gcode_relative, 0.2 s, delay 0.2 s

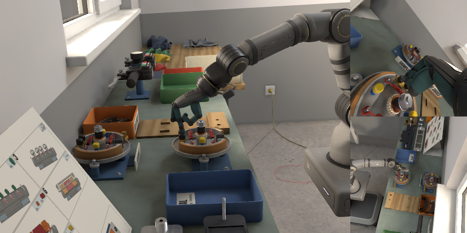R 570 132 91, 14 0 -99, 99 0 14, 0, tips 18 37 68, 15 39 104, 5 37 63. Base. Camera 569 1071 463, 2 -94 -34, -100 0 -5

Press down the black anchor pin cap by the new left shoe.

G91 G1 X-0.4 Y0.3 Z-5.2
